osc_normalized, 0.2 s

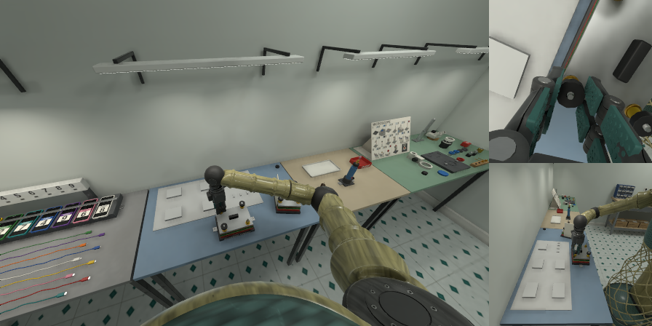R 653 -69 111, 0 0 -100, -99 -12 0, 27. Base. Camera 131 -28 829, 73 -25 -64, -32 -95 0

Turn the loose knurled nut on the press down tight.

[-0.001, -0.004, -0.007, -0.004, -0.012, 0.049, 0.32, 0.000, 0.000, 0.000]
